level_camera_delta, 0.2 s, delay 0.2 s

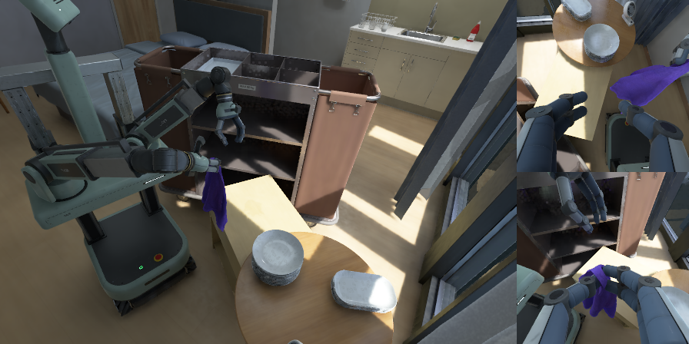R -128 575 724, 38 57 73, 89 0 -46, 0, tips 0 -6 143, 12 8 145, -12 8 144. L -71 573 871, 20 89 -41, -78 -11 -62, 44, tips 0 31 146, 12 -30 147, -12 -30 147. Camera 1594, 4 64 76, 100 -6 0

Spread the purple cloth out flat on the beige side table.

R499498491484500507500t500507497i500488494m500489496 L523503532469520491499t500501500i500500500m500499500
